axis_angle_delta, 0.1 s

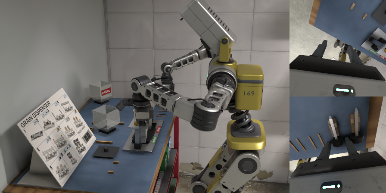R 364 -403 814, 0 5 -100, -1 -100 -5, 46. L 345 369 977, 1 0 -100, 29 -96 0, 66. Base. Camera 54 1654 1628, 20 -92 -35, -98 -20 -3

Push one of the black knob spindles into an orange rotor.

right position: 0.0 0.0 0.0; gripper: 0.0
left position: 0.0 0.0 0.0
base: 0.0 0.0 0.0
